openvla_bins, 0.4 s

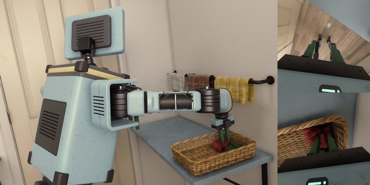R 454 244 1176, 20 96 20, 92 -25 29, 24. L -24 196 1289, 13 98 18, 58 7 -81, 49. Base. Camera 1352, -13 -98 -17

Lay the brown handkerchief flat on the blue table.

133 96 125 139 132 98 65 128 128 128 128 128 128 114 128 128 128
